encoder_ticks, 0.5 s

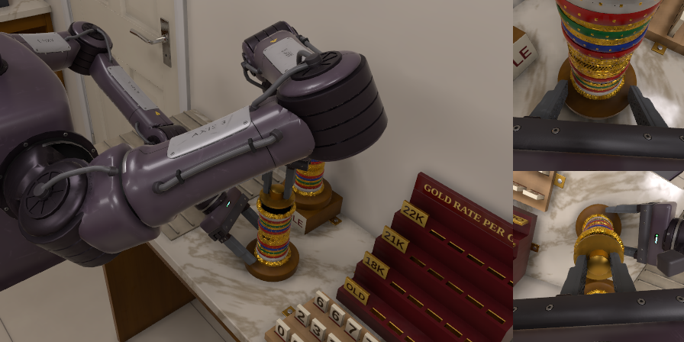R joints 124 34 -119 108 -73 23 -48, 463 -148 199, 0 0 -100, -48 88 0, 29. L joints 75 27 -112 106 -10 -24 -98, 447 -118 37, 36 -68 -64, -88 -47 -1, 77. Torso joints 758. Base. Camera -62 -659 797, 54 59 -61, 76 -65 5
3453,2435,700,3273,1213,2313,1496,29,2903,2353,769,3252,1932,1769,936,77,758,0,0,2048

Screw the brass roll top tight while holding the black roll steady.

3454,2434,692,3270,1219,2313,2214,21,2901,2349,769,3244,1925,1773,941,77,758,0,0,2048
